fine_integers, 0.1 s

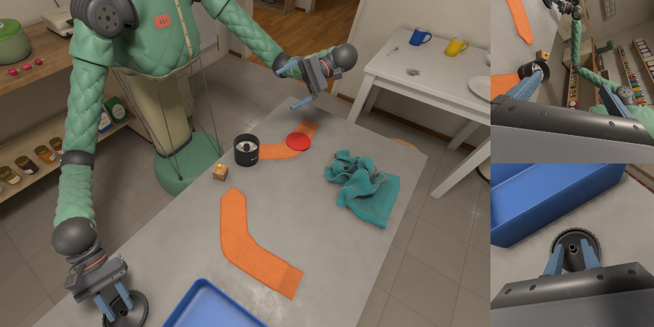R 743 -781 49, 72 -23 -65, -30 -95 0, 33. L 738 -52 266, -46 -84 -29, -62 6 78, 110. Camera 1041 -668 729, -38 49 -78, 79 61 0
74305,-78078,4941,27145,-4106,12393,3343,73756,-5182,26630,15887,-9873,802,11000

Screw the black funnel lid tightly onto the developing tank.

74608,-78196,4701,27131,-4105,12395,3343,73725,-5176,26656,15886,-9875,805,11000
